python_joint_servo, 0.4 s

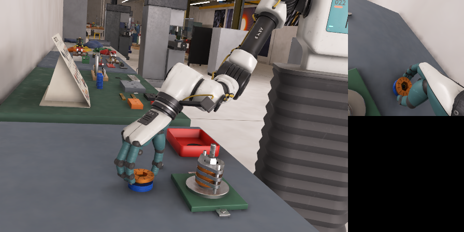R joints 22 21 72 0 -63 34, 541 -457 31, 0 0 -100, 80 -60 0, 50, tips 15 13 124, 24 78 125, 6 78 125, -10 40 61, -21 40 55. Torso joints 414. Base. Camera 1173 -292 333, -95 -17 -25, -20 97 11
arm.servo_j([0.389, 0.370, 1.249, -0.008, -1.097, 0.594])
arm.gripper.move(0.050)
arm.move_thumb(0.015, 0.013, 0.124)
arm.move_index(0.024, 0.078, 0.125)
arm.move_middle(0.006, 0.078, 0.125)
arm.move_ring(-0.010, 0.040, 0.061)
arm.move_little(-0.021, 0.040, 0.055)
torso.move(0.414)
base.move(0.000, 0.000, 0.000)

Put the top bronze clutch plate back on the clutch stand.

arm.servo_j([0.388, 0.385, 1.341, -0.002, -1.187, 0.599])
arm.gripper.move(0.035)
arm.move_thumb(0.016, 0.026, 0.123)
arm.move_index(0.024, 0.071, 0.125)
arm.move_middle(0.006, 0.071, 0.124)
arm.move_ring(-0.010, 0.041, 0.057)
arm.move_little(-0.021, 0.041, 0.052)
